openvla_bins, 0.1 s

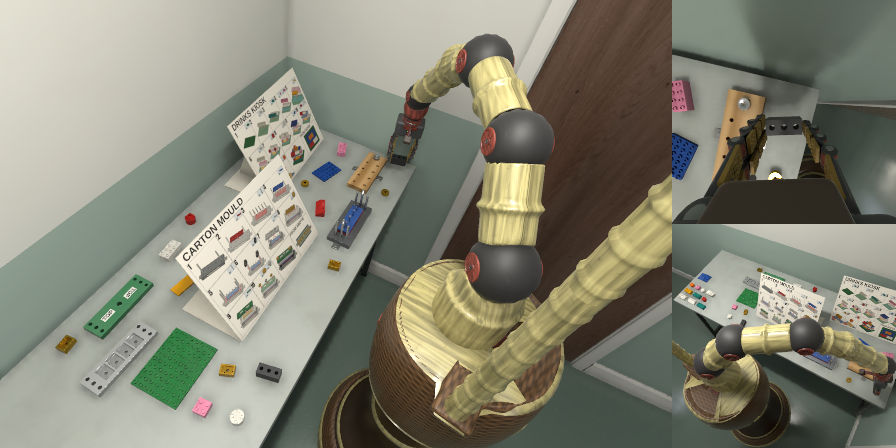R 236 -253 1457, -8 51 86, 98 21 -3, 57. Base. Camera 993, 11 -65 -75

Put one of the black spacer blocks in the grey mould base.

123 126 110 127 131 131 92 128 128 128
